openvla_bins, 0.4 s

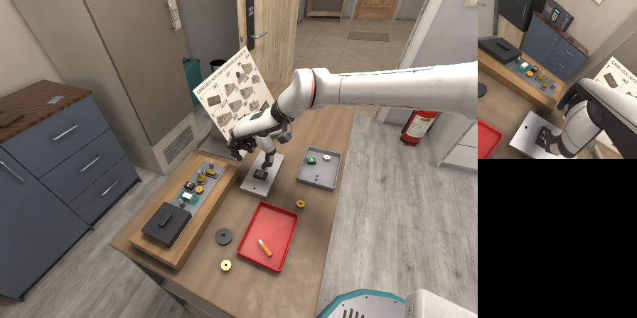R 39 7 689, 6 71 71, -90 -27 35, 42, tips 21 21 174, 21 107 170, 9 62 105, -14 57 93, -30 55 84. Base. Camera 581, -7 -71 -70

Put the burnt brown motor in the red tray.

64 129 103 128 129 127 48 130 136 116 130 121 121 128 128 128 128 128 128 128 128 128 128 128 128
